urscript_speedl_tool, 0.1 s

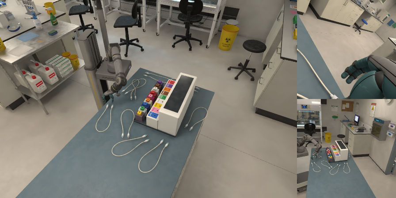R -320 1023 955, -7 99 -12, -100 -6 8, 40, tips 13 13 105, 20 66 105, 5 66 105. Base. Camera 1977, -1 72 69, 100 1 0

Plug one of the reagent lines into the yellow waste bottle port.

speedl(in_tool([-0.029, -0.002, 0.063, 0.04, -0.15, 0.11]), a=5)
rq_move(129)
set_thumb([0.000, 0.000, 0.000])
set_index([0.000, 0.000, 0.000])
set_middle([0.000, 0.000, 0.000])
set_base([0.000, 0.000, 0.00])
